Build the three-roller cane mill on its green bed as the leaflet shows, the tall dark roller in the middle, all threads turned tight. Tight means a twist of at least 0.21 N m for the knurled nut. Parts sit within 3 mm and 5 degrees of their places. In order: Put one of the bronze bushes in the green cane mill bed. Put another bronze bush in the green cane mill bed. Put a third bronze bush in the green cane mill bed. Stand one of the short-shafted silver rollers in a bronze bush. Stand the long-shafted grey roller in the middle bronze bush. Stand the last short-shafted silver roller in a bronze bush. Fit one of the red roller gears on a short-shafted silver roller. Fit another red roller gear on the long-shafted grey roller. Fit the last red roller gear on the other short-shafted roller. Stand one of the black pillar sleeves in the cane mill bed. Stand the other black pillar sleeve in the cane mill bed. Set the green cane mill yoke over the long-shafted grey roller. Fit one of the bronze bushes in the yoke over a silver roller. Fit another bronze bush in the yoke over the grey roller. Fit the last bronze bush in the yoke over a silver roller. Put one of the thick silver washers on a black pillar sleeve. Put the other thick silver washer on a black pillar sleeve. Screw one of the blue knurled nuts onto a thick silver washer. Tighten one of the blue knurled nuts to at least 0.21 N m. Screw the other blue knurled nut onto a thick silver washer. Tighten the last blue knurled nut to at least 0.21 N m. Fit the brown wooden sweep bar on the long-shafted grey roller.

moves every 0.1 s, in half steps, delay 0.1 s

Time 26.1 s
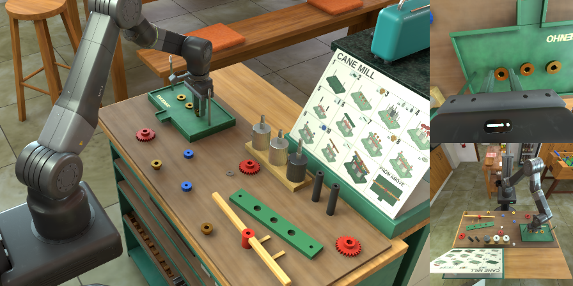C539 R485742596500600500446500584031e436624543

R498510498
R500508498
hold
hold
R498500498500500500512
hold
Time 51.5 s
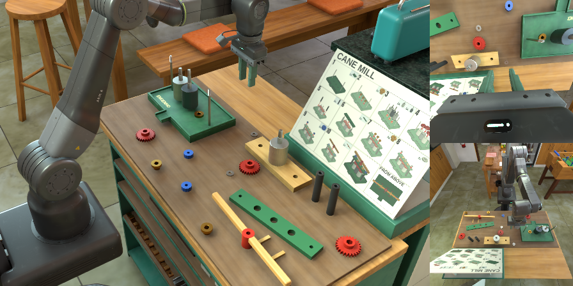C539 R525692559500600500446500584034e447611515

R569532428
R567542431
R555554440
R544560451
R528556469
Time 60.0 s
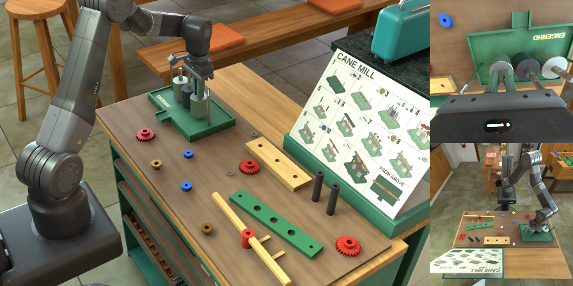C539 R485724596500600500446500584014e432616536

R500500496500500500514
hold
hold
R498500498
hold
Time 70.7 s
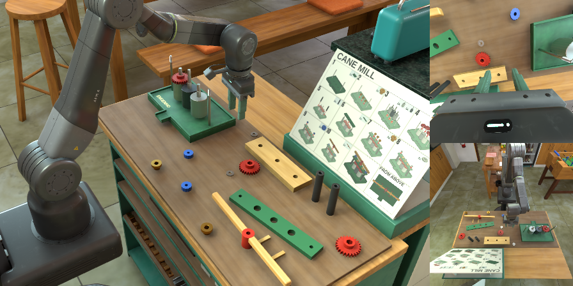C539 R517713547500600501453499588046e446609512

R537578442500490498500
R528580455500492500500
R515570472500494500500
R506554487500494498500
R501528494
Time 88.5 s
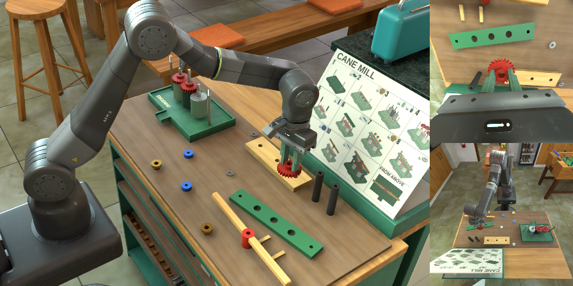C539 R544712501501600500432501573027e458612495

R432470584502492502500
R431472586500492502500
R433474587500492500500
R433476589500492500500
R435476589502492500500
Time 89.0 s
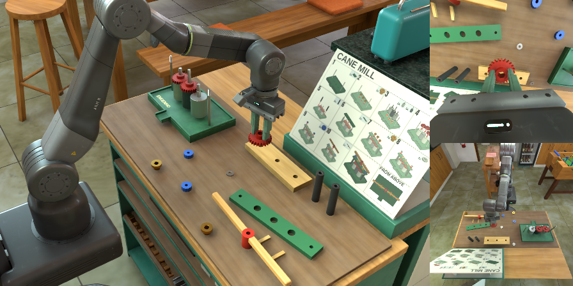C539 R526705525501600500427500568027e444605502

R437478591502492500500
R439480591500492500500
R439482591500492500500
R441482594502492500500
R441484594502492500500
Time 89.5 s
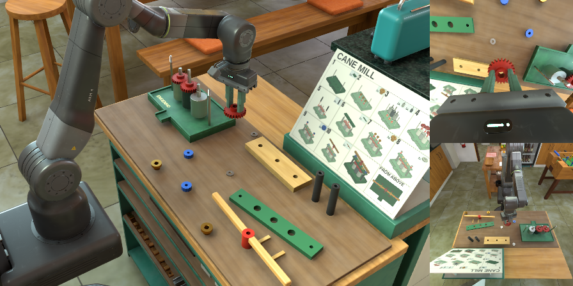C539 R509700549501600500422500562027e434603509

R442486594500492502500
R444490596500492502500
R446492596502492500500
R446496596502490500500
R448502597500492500500
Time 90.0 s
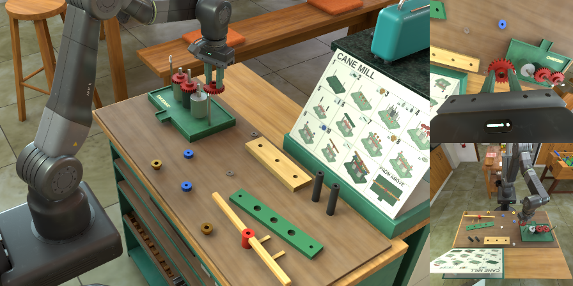C539 R495698576500600500417500556027e430605519

R455512591500494500500
R460522580502494500500
R474534549
R489542521502496500500
R498528504
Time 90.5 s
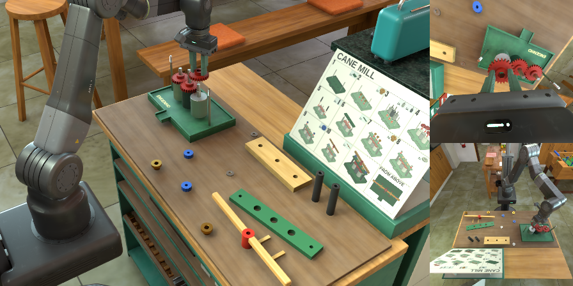C539 R485706596500600500414500551027e429611531

hold
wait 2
R500498496
hold
R500498496
R503498494
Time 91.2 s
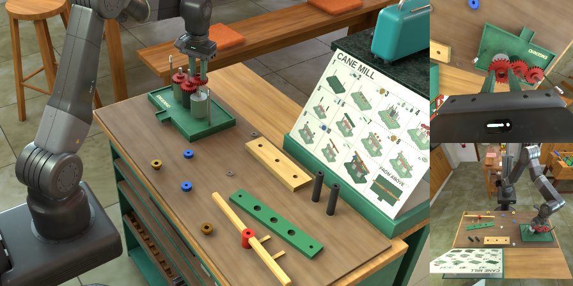C539 R485707596500600501414500551027e429611531

hold
R501498494
R498498496
hold
hold
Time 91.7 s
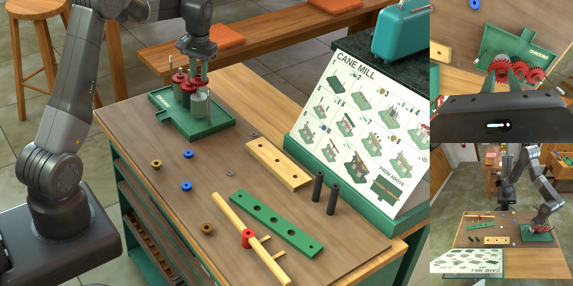C539 R485707595500600501414500551027e429611531

R498504498
R498514498
R498532498
R498546498
R498540498
R500524498
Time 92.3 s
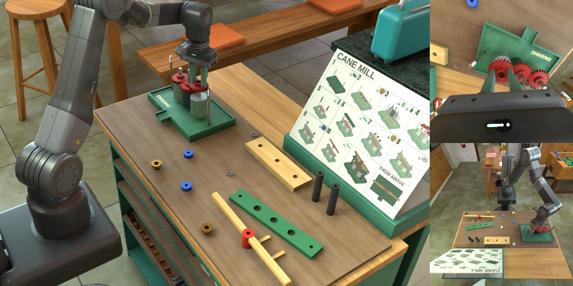C539 R485715595500600500414500551027e431614534

R498518498
R498522496
R498518496
R500510498
hold
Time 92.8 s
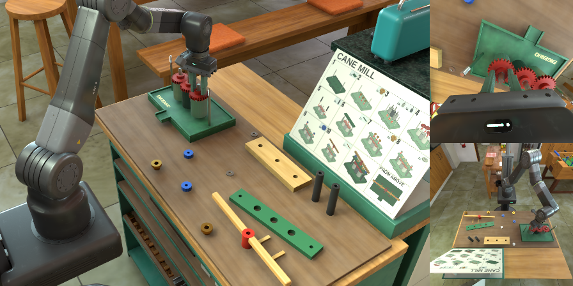C539 R485721595500600501414500551027e432615535

hold
R500502498500500500512
hold
hold
hold
R498498496
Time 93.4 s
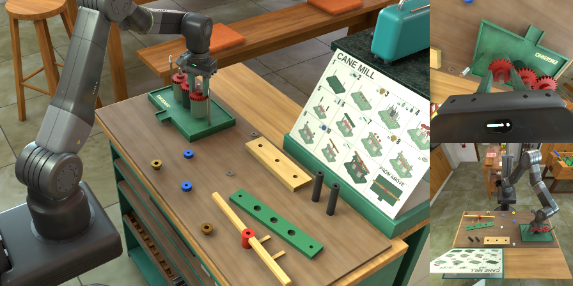C539 R485722596500600500414500551039e432616536

hold
hold
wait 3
R498496500
hold
hold
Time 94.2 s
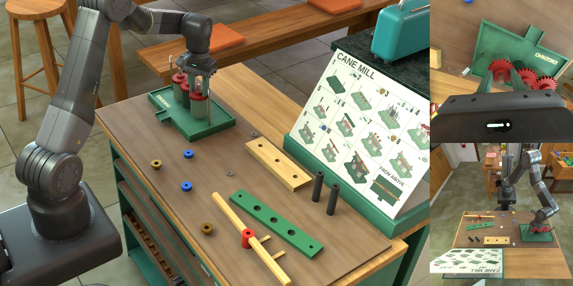C539 R485721596500600500414500551039e432615536

hold
R498478496
R498454496
R500426498
R505416493
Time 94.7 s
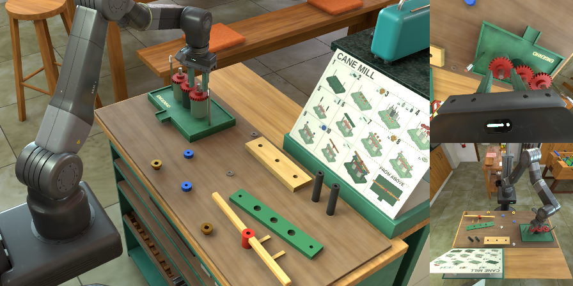C539 R485713596500600501414500551039e430613533

R526428469500504500500
R551452442500508500500
R568472423500512500500
R570486418500512500500
R570494418500510500500
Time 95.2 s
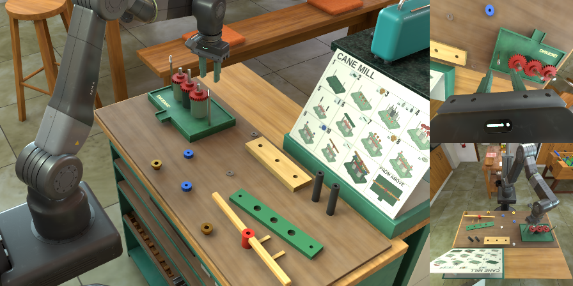C539 R498701581500600501418499557039e434608523

R572498418500510500500
R572500418498512500500
R572502418498512498500
R572504418500510498500
R570504418500510500500
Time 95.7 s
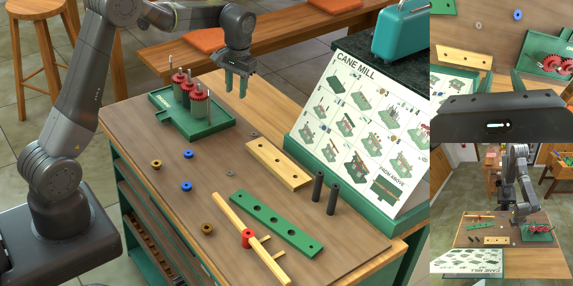C539 R518702559500600501424500565039e443609516

R570506420500512500500
R570510420498512500500
R572510420498510498500
R570512420500510498500
R570512420500512500500
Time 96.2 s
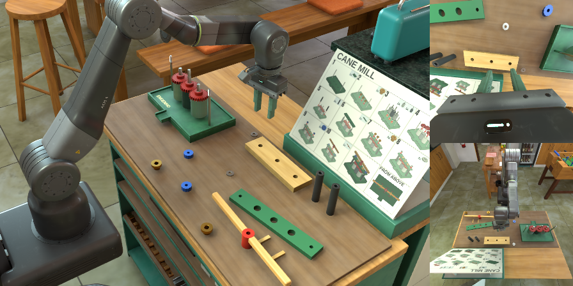C539 R537704538500600501431500572039e455613509

R570514420500512500500
R570516422500510500500
R568518421498510498500
R568522421498512498500
R568526423500512500500
